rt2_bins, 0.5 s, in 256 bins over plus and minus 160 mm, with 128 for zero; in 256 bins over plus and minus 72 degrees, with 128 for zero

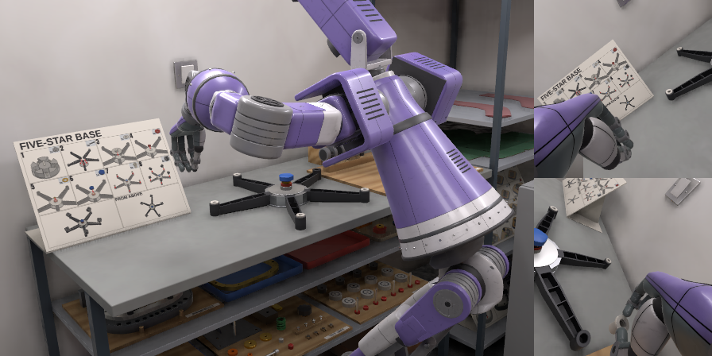R 494 -326 144, 11 -7 -99, 82 57 5, 10, tips 17 29 107, 18 63 108, 7 45 64, -10 43 56. L 380 338 222, 0 0 -100, -97 24 0, 0, tips 14 -41 123, 22 -50 125, 4 -50 125, -13 -51 122. Base. Camera -612 1219 582, 63 -72 -29, -76 -64 -4

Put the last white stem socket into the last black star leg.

0 127 132 75 128 128 130 240 128 128 128 128 128 128 128 128 129 128 128 129 128 128 128 128 128 128 255 128 128 128 128 128 128 128 128 128 128 128 128 128 128 128
